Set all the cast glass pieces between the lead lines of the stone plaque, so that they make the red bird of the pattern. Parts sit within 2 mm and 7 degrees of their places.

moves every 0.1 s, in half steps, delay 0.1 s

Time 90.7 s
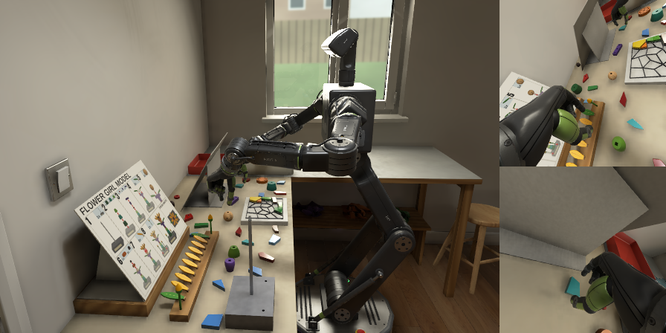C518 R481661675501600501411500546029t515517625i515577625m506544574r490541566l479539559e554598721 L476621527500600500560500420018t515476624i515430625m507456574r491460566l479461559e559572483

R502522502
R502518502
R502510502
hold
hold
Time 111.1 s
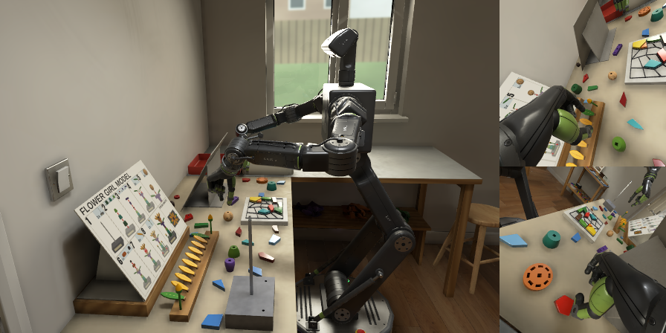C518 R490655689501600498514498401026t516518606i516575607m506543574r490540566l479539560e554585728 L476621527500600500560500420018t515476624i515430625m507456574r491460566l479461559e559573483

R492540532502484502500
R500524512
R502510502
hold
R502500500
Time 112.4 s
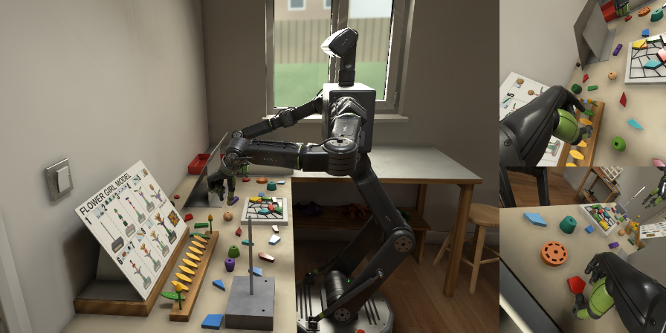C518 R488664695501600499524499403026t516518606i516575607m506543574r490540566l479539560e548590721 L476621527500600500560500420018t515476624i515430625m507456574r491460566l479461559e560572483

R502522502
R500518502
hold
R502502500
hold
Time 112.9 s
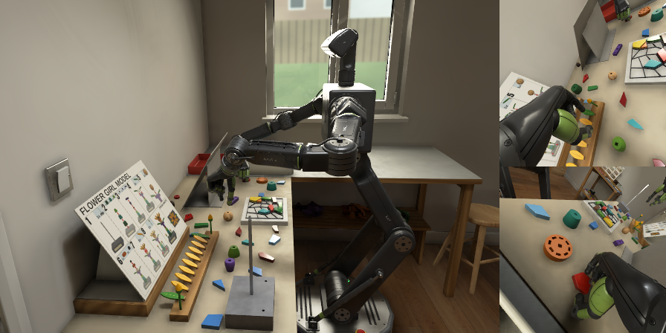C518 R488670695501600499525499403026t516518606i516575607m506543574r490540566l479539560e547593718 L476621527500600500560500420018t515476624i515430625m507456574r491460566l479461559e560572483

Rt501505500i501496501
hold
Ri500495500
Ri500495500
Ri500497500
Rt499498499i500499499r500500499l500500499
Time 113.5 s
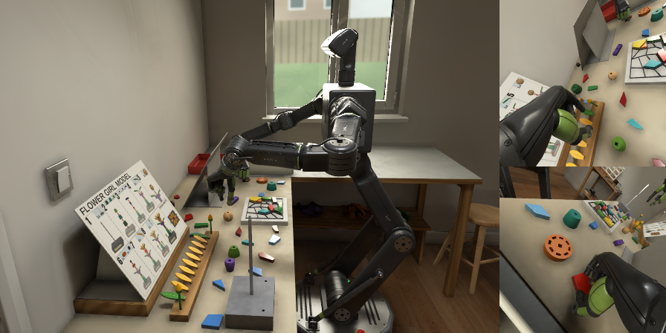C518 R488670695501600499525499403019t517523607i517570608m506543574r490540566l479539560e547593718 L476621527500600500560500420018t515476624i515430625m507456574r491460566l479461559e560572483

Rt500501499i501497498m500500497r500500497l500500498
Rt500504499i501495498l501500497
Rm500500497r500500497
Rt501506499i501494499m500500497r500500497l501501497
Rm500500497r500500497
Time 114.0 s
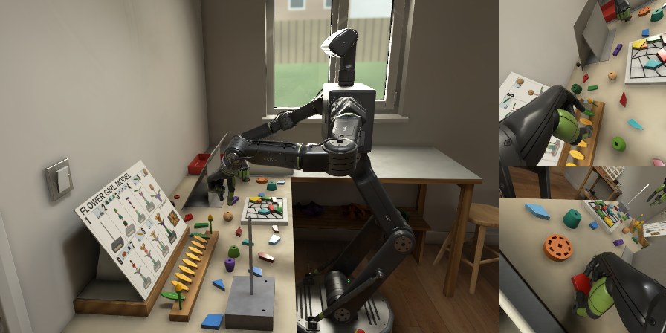C518 R488670695501600499525499403018t517523606i517568607m506544571r490540563l479539557e547593718 L476621527500600500560500420018t515476624i515430625m507456574r491460566l479461559e560572483

Rt501506498i501493498m500500497r500500497l500500498
Rt500506498m500500497r500500497l500500498
R502492500
R502480500m500500497r500501497l500501498e500486510
R504462494
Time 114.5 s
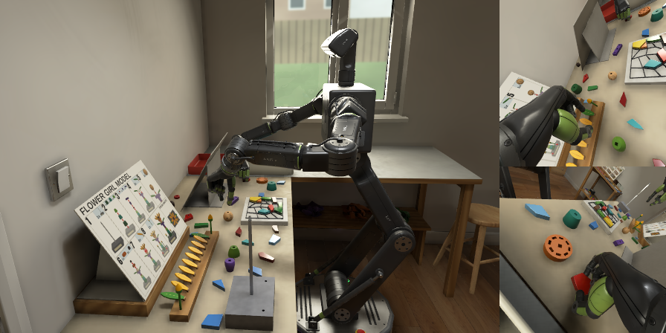C518 R488670695501600499525499403018t517524607i517568608m506544567r490540559l479540554e547592718 L476621527500600500560500420018t515476624i515430625m507456574r491460566l479461559e560572483

R508444482500502500500m500501497l500501498
R513434456500506500500
R521434428500510500500r499501499l500501499
R527446404500512500500
R531464390498514500500e508492510
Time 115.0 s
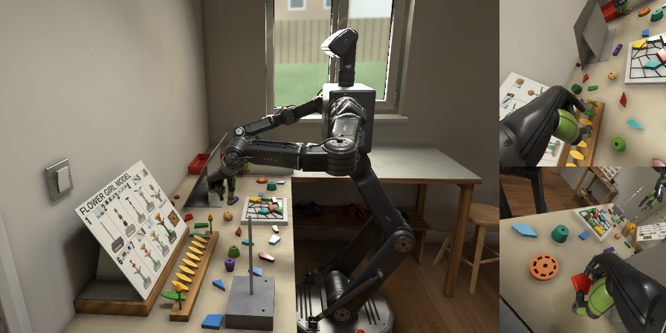C518 R490656686501600500521500402018t517524607i517568608m506545563r490541556l478541551e552587726 L476621527500600500560500420018t515476624i515430625m507456574r491460566l479461559e560573483

R533480380498514500500r500502500
R533492380498514500500
R535500380498514500500
R535500382498514500500
R533498382500514500500e470514468
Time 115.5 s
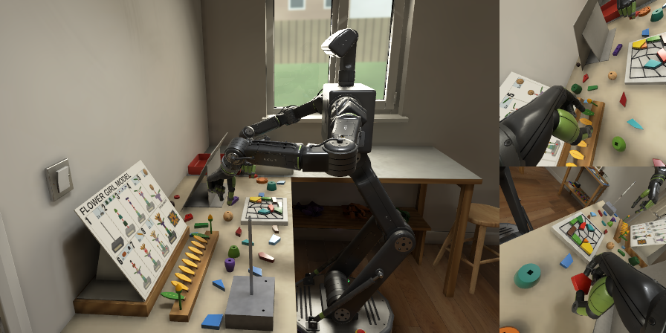C518 R498651655500600501508500400018t517524607i517568608m506545563r490543556l478542551e551588725 L476621527500600500560500420018t515476624i515430625m507456574r491460566l479461559e559573483

R533496382500514500500e462514458
R533496384498514500500e461518452
R533498384498514500500
R533500386498514500500
R531500398500512500500
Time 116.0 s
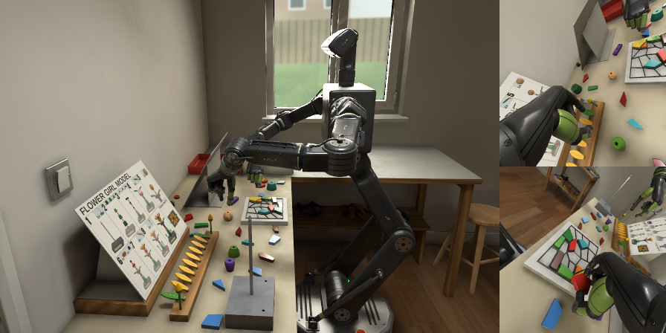C518 R507651623500600501495501400018t517524607i517568608m506545563r490543556l478542551e542593713 L476621527500600500560500420018t515476624i515430625m507456574r491460566l479461559e559573483

R525502418500510500500
R515508448500508502500
R508522476
R504534494
R502536502
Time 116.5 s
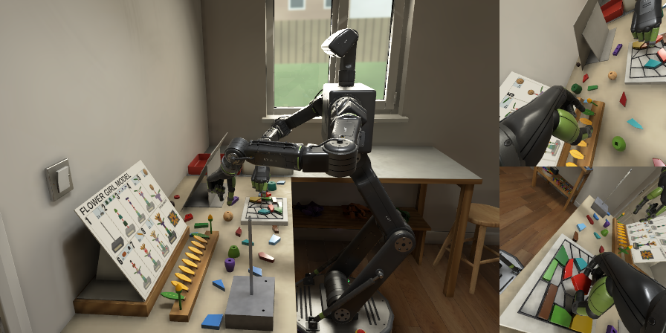C518 R512654604500600502487502401018t517524607i517568608m506545563r490543556l478542551e537599701 L476621527500600500560500420018t515476624i515430625m507456574r491460566l479461559e559573483

R502528502
R502514500
R502504502
hold
hold
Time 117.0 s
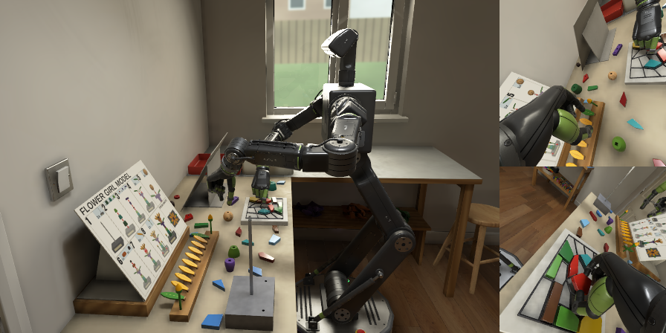C518 R512660604499600501487501401018t517524607i517568608m506545563r490543556l478542551e538602700 L476621527500600500560500420018t515476624i515430625m507456574r491460566l479461559e559573483

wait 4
R500502500
R500506500498500500500
R500510500
R502510502
R502510502
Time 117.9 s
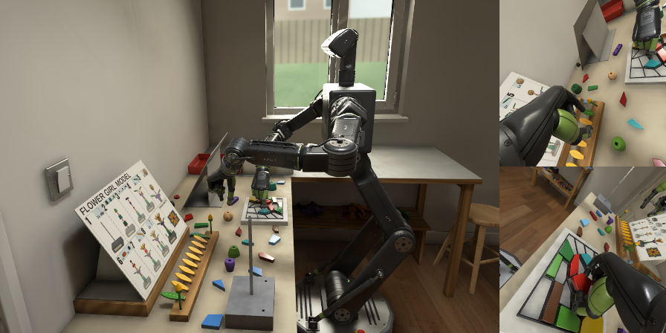C518 R511662604500600500487500401018t517524607i517568608m506545563r490543556l478542551e539603700 L476621527500600500560500420018t515476624i515430625m507456574r491460566l479461559e559573483

R502508502t500504498i500495498
Rt500501500i500498500
Rt500499500i500501500
Rt500496500i500503500
Rt499495500i500504500
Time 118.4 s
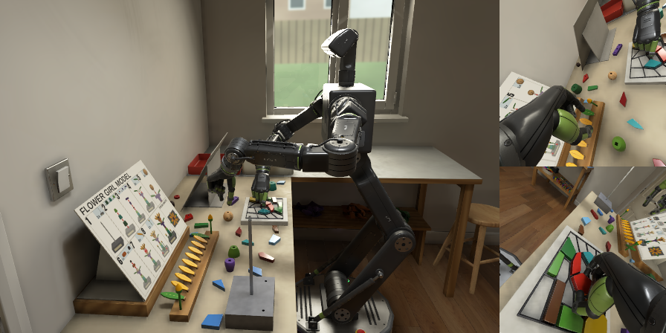C518 R512664604500600501487500401019t517523607i517570608m506545563r490543556l478542551e539603699 L476621527500600500560500420018t515476624i515430625m507456574r491460566l479461559e559573483

Ri500503500
hold
Rt500501500m500500502r500499501l500499501
Rm500499506r500500503
Rm500500506r500499504l501498505
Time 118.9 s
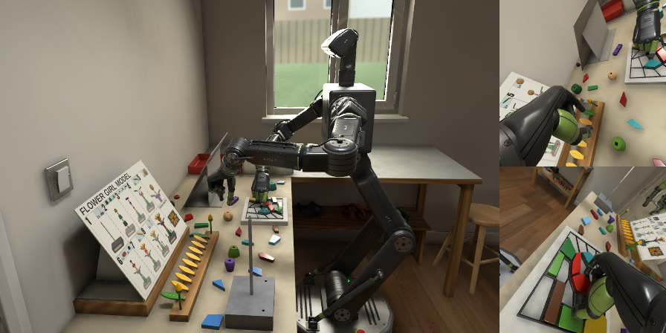C518 R512664604500600500487500401025t516519607i517574608m506544564r490543557l478541551e539603699 L476621527500600500560500420018t515476624i515430625m507456574r491460566l479461559e559573483

Rm500500506r500499503l501499503
Rm500500505r500498506l501498504
Rm500499504l501498503
R502496502i500499499m500500503r500499504l500500504
R502488502t500501499l500500502
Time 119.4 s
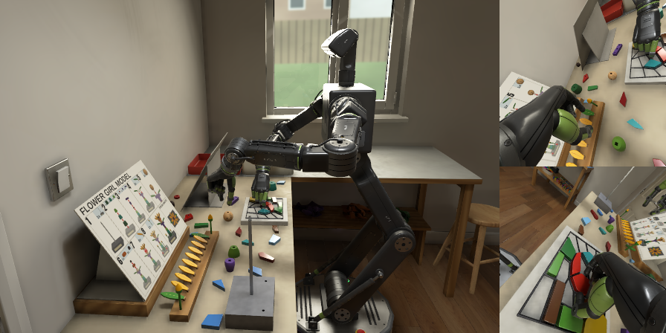C518 R512664604500600500487500401024t516520607i517573608m506543573r490541564l479538557e539603699 L476621527500600500560500420018t515476624i515430625m507456574r491460566l479461559e559573483

R502476504
R504460512r500500501l500500501
R508448526500498500500
R517454554
R525470582500496498500
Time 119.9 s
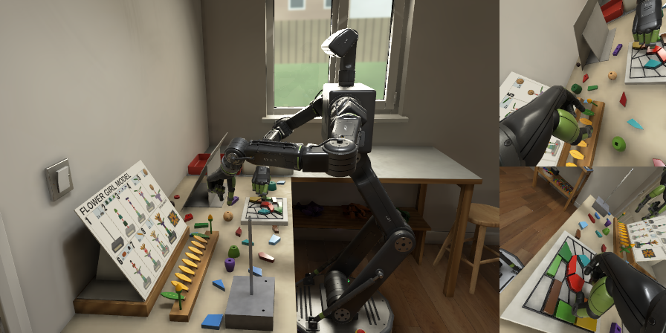C518 R512655608499600500488500401023t516521606i517573607m506544574r490540566l478539560e539600703 L476621527500600500560500420018t515476624i515430625m507456574r491460566l479461559e559573483

R531486602500496498500e547464583
R533494610498496500500e559460587
R535498616500494500500
R535500616500494498500
R535498616500496498500
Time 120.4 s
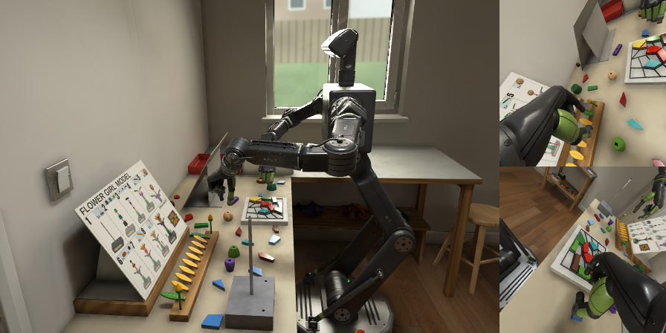C518 R520652636500600500492500400023t516521606i517573607m506544574r490540566l478539560e553590725 L476621527500600500560500420018t515476624i515430625m507456574r491460566l479461559e559573483

R535498614500496498500
R533500614500494500500
R531502616
R531512614500496498500
R531522606502494498500
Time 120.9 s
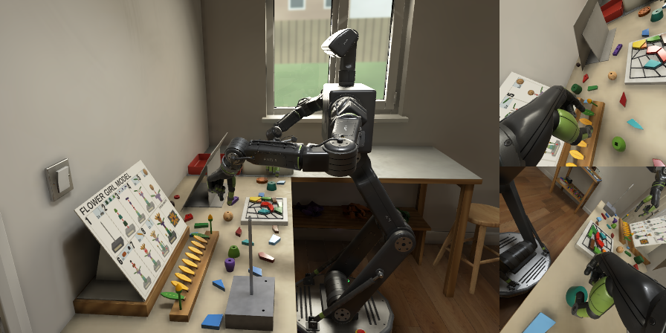C518 R529653667500600499496499400023t516521606i517573607m506544574r490540566l478539560e576578740 L476621527500600500560500420018t515476624i515430625m507456574r491460566l479461559e559573483

R523536584
R517542560
R510536532500498500500
R504522510
R502510500
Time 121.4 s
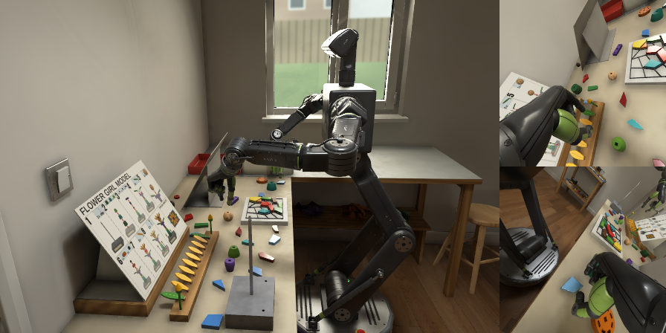C518 R534662683501600499499499400023t516521606i517573607m506544574r490540566l478539560e585574743 L476621527500600500560500420018t515476624i515430625m507456574r491460566l479461559e559573483

R502502500
hold
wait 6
R502498498
hold
hold
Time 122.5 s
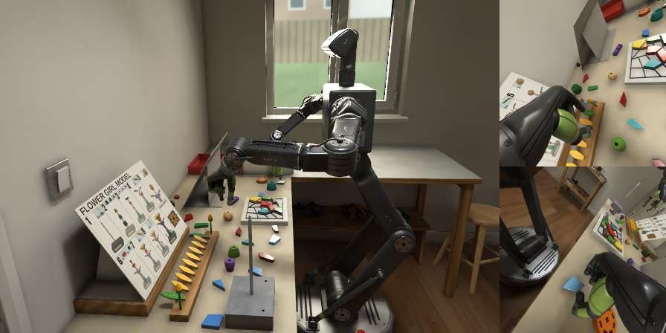C518 R534663683501600499499499400023t516521606i517573607m506544574r490540566l478539560e585575743 L476621527500600500560500420018t515476624i515430625m507456574r491460566l479461559e559573483

hold
R506508500500498500500
R510516500
R510522500502498500500
R506524502
R504522502
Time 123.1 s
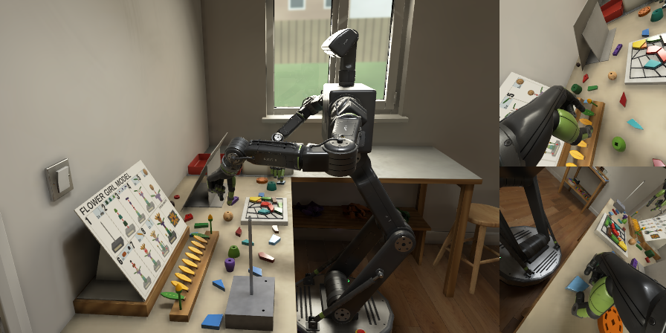C518 R535667683501600500500500400023t516521606i517573607m506544574r490540566l478539560e584576742 L476621527500600500560500420018t515476624i515430625m507456574r491460566l479461559e559573483

R502518500
R502510500
hold
hold
Rt501505500i500495500
hold
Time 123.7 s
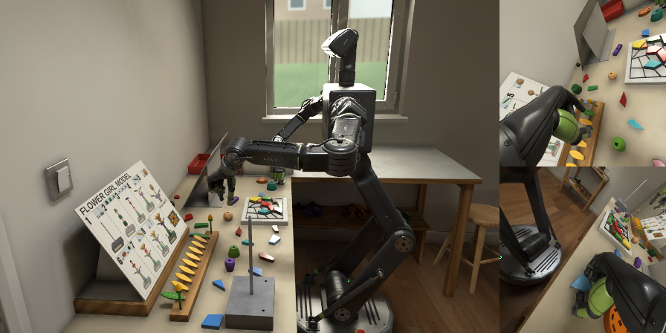C518 R535670683501600500500500400022t516521606i517572607m506544574r490540566l478539560e583578742 L476621527500600500560500420018t515476624i515430625m507456574r491460566l479461559e559573483

Ri500496500
Ri500496500
Rt499498500i500499500
Rt500501499i501497499m500500498r500500498l501501498
Rt500503499i501496498m500500497r500500497
Rt500504499m500500497r500500497l501501497
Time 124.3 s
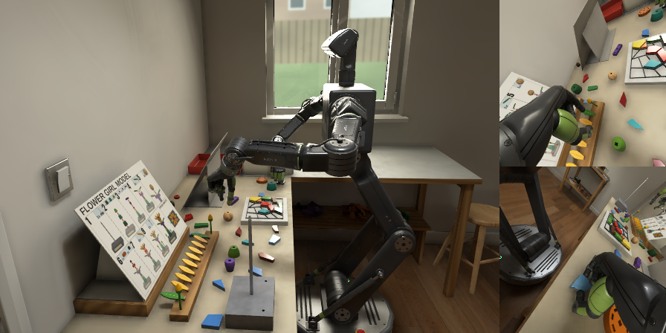C518 R535670683501600500500500400017t517524606i517567607m506544574r490541566l478539559e583578742 L476621527500600500560500420018t515476624i515430625m507456574r491460566l479461559e559573483

Rt500505499i500494499m500500497r500500497
Rt500505499m500500497r500500497l500500498
Rt501506498i501494498m500500497r500500497l500500498
Ri501493497m500500497r500500497l500500498
R502488500m500500497l500501498
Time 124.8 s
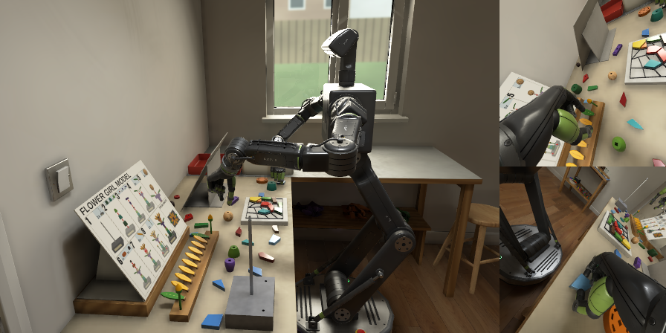C518 R535670683501600500500500400015t517526606i517567608m506544569r490540561l479540555e583578742 L476621527500600500560500420018t515476624i515430625m507456574r491460566l479461559e559573483

R502476498m500500497r500501497l500501498
R498456488500504502500
R494442474500510502500m500500497r500501498l500501498e504474506
R487438446498522500500e496480504
R481446418498532500500
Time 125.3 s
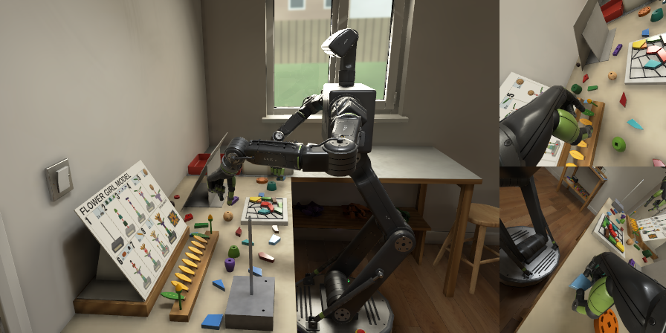C518 R535662681500600500497500400014t518526606i517567608m506544564r490541557l478541552e585574743 L476621527500600500560500420018t515476624i515430625m507456574r491460566l479461559e559573483

R475466398498536500500t499505498m500501499r499501499
R473482390500538500500e452552477
R473494386500540498500e446572465
R473498386500540500500e443586451
R473498384500542502500
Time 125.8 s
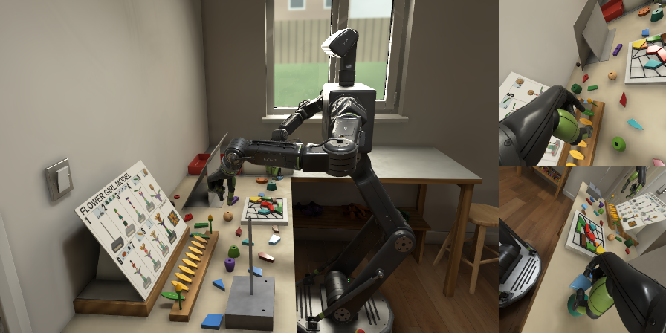C518 R528654655501600501465501406015t517526607i517567608m506545562r490542556l478542551e574583738 L476621527500600500560500420018t515476624i515430625m507456574r491460566l479461559e559573483

R471498384500542502500
R469500384500542502500
R469502386500542500500
R469502386500542500500
R471502386500542502500e456568364
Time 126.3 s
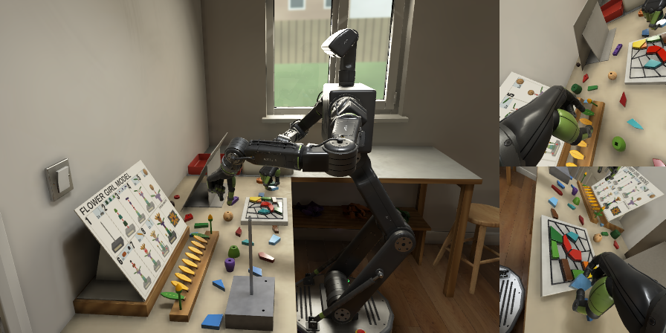C518 R519654623500600500433501426015t517526607i517567608m506545562r490542556l478542551e560609715 L476621527500600500560500420018t515476624i515430625m507456574r491460566l479461559e559573483

R471502386502542502500
R471502386502542502500e464536354
R473504390500542502500e470520358
R473508396500540502500e482510364
R479516416500532500500e489500386
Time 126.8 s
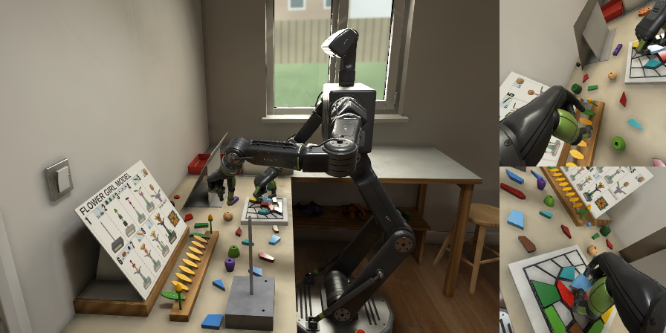C518 R511654592500600500409500457015t517526607i517567608m506545562r490542556l478542551e550621678 L476621527500600500560500420018t515476624i515430625m507456574r491460566l479461559e559573483

R487524440500524500500e483488422
R492522470502514502500e482484462
R498516492e486488486
R502508502e492494498
R502502504498500500500
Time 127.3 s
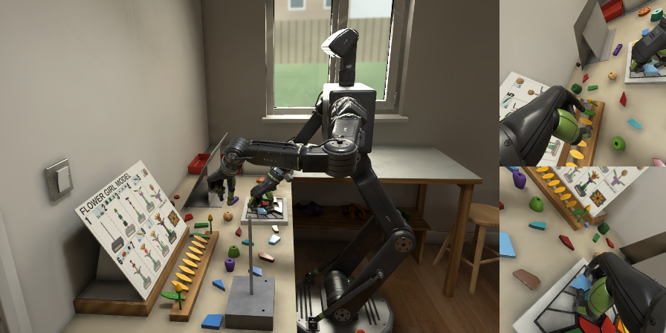C518 R507659577499600501403499475015t517526607i517567608m506545562r490542556l478542551e546619660 L476621527500600500560500420018t515476624i515430625m507456574r491460566l479461559e559573483

hold
hold
hold
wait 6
R504502504500502498500e494494498
R504506504e490492500
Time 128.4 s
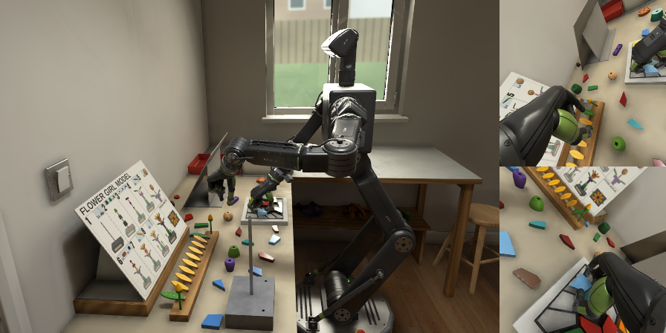C518 R507659578499600501403499475015t517526607i517567608m506545562r490542556l478542551e546619661 L476621527500600500560500420018t515476624i515430625m507456574r491460566l479461559e559573483

R504508504e490492500
R504510504e492492500
R502508504e494494498
R502506502t500504498i501495498
R502504502t500501499i500498499
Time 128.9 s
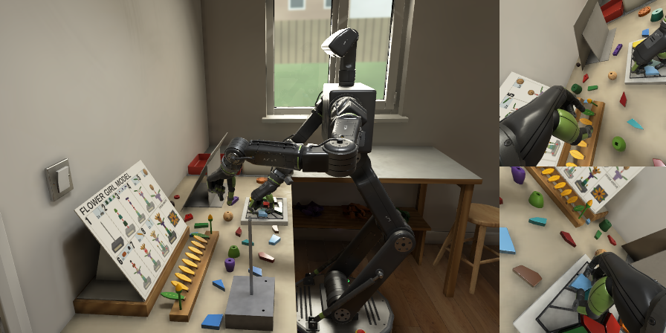C518 R508662578500600501403500476015t517526607i517567608m506545562r490542556l478542551e544618662 L476621527500600500560500420018t515476624i515430625m507456574r491460566l479461559e559573483

Rt500499500i500501500
Rt500496500i500503500
Rt499495501i499504500
Rt499497500
Ri500502500m500499504r500498502l500499501
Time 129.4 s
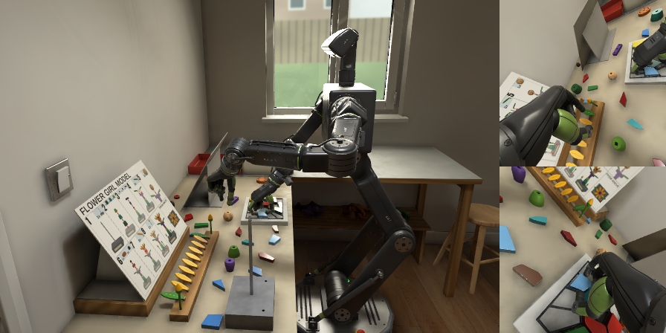C518 R508663578500600501403500476020t517522607i517570608m506545562r490542556l478542551e544618662 L476621527500600500560500420018t515476624i515430625m507456574r491460566l479461559e559573483

Rm500499506r500498506l500500503
Rm500500506l500499504
Rm500500506
Rm500500505r500500502l501498504
Rm500499504r500500502
